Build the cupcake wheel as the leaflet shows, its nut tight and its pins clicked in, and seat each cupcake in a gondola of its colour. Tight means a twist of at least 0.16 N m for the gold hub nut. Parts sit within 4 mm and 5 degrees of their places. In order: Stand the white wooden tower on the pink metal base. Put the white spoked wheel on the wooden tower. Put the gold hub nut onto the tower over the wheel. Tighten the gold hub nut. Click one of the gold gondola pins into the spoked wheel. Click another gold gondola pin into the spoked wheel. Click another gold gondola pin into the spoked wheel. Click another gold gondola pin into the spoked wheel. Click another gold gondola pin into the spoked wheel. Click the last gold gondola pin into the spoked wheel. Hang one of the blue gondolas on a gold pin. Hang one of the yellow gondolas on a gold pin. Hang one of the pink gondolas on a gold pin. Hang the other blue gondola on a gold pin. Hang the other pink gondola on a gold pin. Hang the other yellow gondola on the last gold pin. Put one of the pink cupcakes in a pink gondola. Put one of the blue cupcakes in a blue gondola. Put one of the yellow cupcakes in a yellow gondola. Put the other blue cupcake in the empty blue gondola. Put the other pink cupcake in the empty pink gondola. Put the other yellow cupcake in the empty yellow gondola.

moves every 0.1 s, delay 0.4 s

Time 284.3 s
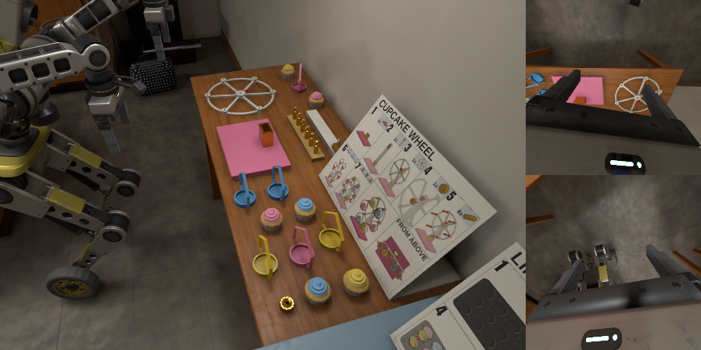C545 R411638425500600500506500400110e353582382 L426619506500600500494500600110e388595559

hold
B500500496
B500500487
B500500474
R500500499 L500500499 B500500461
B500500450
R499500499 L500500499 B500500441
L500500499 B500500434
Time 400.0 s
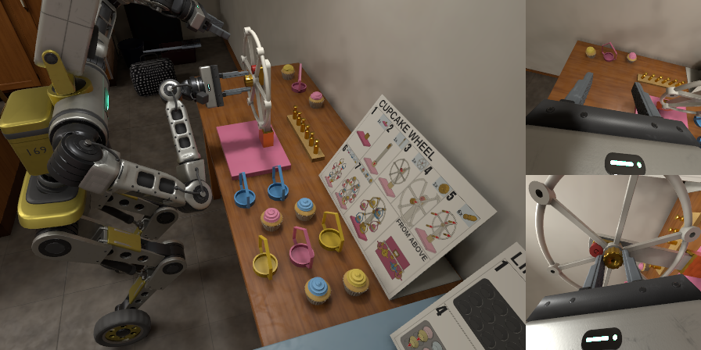C545 R490628477596499527514588454035e454676410 L470619540575558531533507406070e372597567

R500500500451500487500e518467489
R500500500452500487500
R500500500452501487500e514466491
R500500500451500487500
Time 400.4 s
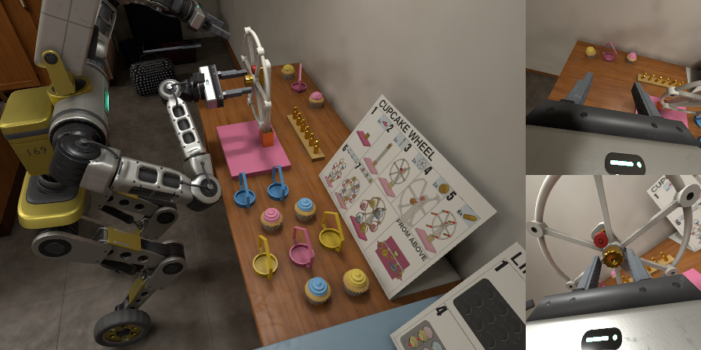C545 R490628477596499527526529408046e463663404 L470619540575558531533507406070e372597567

R500500500451500487500
R500500500452500487500e507465495
R501500500452501487500
R500500500451501487500e504461498
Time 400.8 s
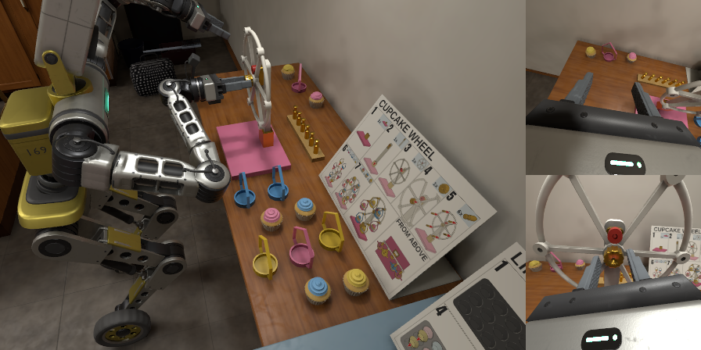C545 R490628477596499527523453415046e470648400 L470618540575558531533507406070e372597567

R500500500451500487500
R500499500452500487500
R500500500452500487500
R500500501451500487500e495462502
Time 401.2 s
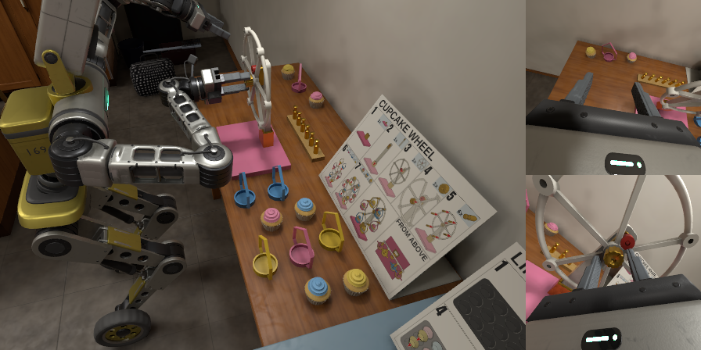C545 R490628477596499527507405471046e472632399 L470619540575558531533507406070e372597567

R500500501451500487500
R499500500452500486500
R499501500452500487500
R500500500452501487500e486465508
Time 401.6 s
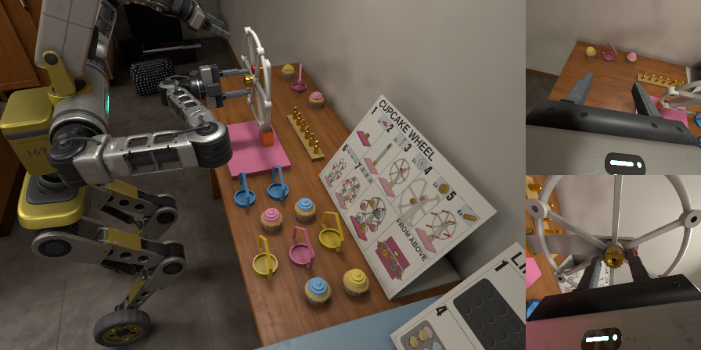C545 R490628477596499527487411544046e471616399 L470618540575558531533507406070e372597567

R500499500455501487500
R500499500472500493500
R500500500491500498500
R500501500499500500500
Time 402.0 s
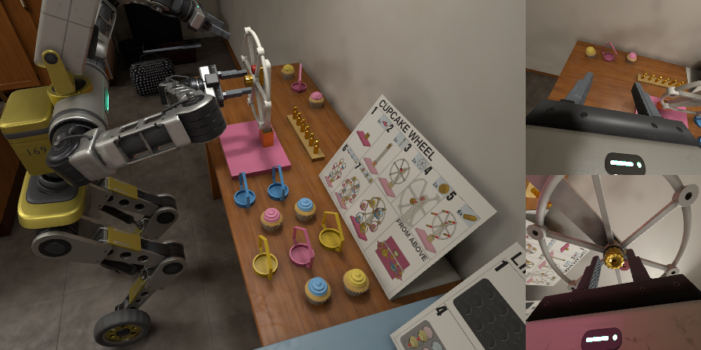C545 R490628477596499527474469591046e466601402 L470619540575558531533507406070e372597567

R500501500500500500483
R500500500
hold
hold
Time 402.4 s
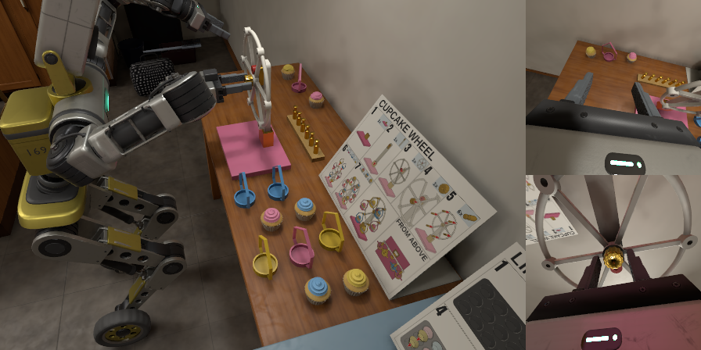C545 R490628477596499527473504596046e463596403 L470619540575558531533507406070e372597567

hold
R500500500501500500495
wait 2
R500500500521500506500
R500500500542499512500
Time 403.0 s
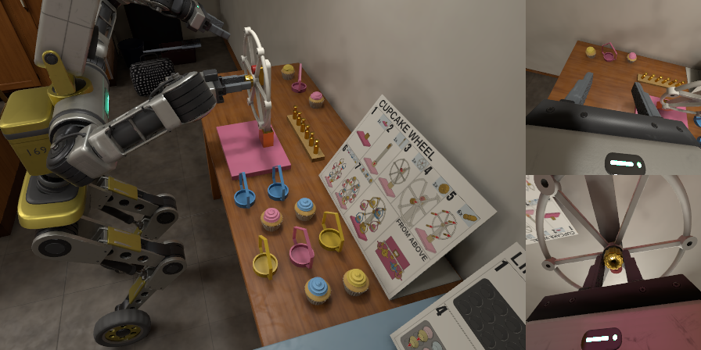C545 R490628477596499527473504596032e463596403 L470619540575558531533507406070e372597567

R500500500549499514500
R500500500550500514500e512533494
R500500500550500514500
R500501500550500514500
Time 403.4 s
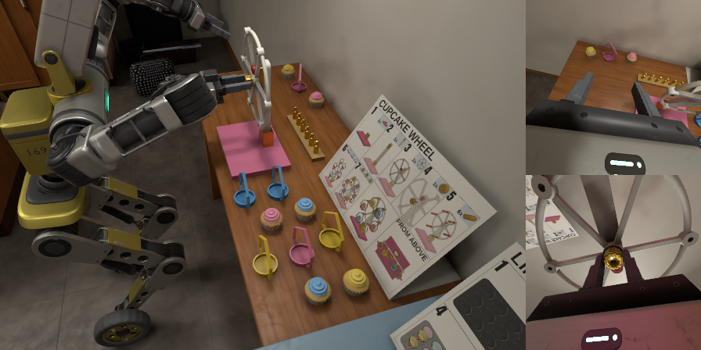C545 R490628477596499527474471592032e467603401 L470619540575558531533507406070e372597567

R500501500549500514500
R500501500549500514500e504535498
R500501500550499514500
R500501500549499514500
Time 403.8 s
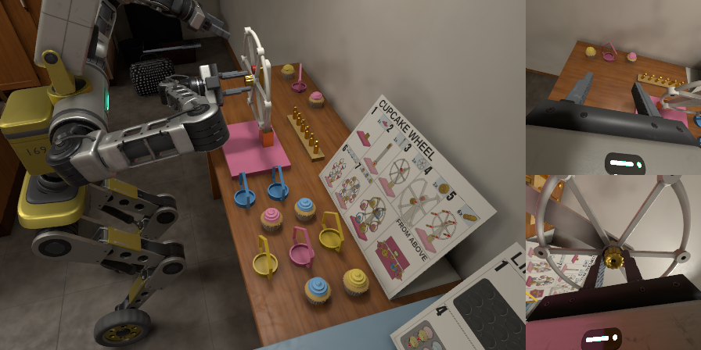C545 R490628477596499527484416552032e471618399 L470618540575558531533507406070e372597567

R500501500549500515500e498535502
R500502500550500515500
R500502501549499514500
R500502501549499514500e491535506
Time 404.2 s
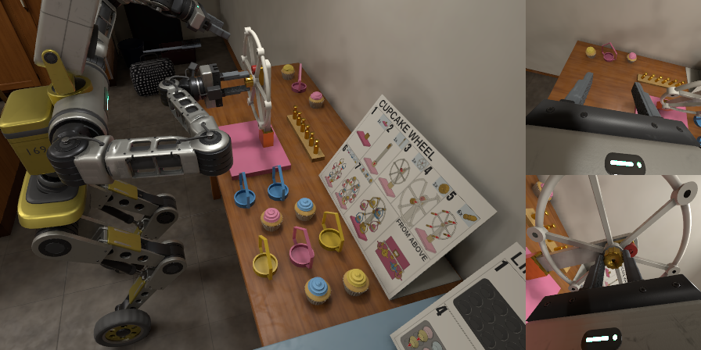C545 R490628477596499527505402479032e472635398 L470618540575558531533507406070e372597567

R500502501549499515500
R500502501549499515500e487534509
R499502501550499514500
R499502501550499514500e482533511
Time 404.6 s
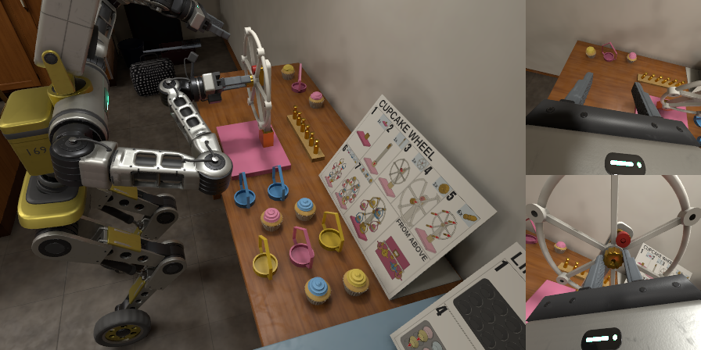C545 R490628476596499527523456414032e469650400 L470618540575558531533507406070e372597567

R500502501549499515500
R500502501546499514500e480528513
R499502501528500508500
R499502502509500503500
